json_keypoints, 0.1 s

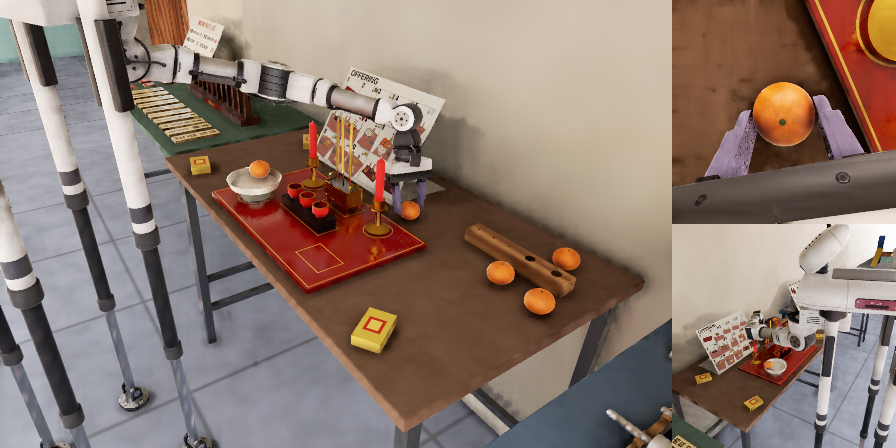R 599 -576 30, -15 -21 -97, -83 56 0, 53. Base. Camera -406 -1113 631, 69 53 -50, 61 -79 1
{"arm": {"points": [616.3, -550.4, 146.3, 628.6, -596.2, 30.3, 568.4, -555.7, 30.5]}, "base": [0.0, 0.0, 0.000]}

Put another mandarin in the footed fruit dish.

{"arm": {"points": [616.1, -550.5, 163.3, 627.3, -595.4, 47.3, 569.7, -556.6, 47.5]}, "base": [0.0, -0.2, 0.000]}
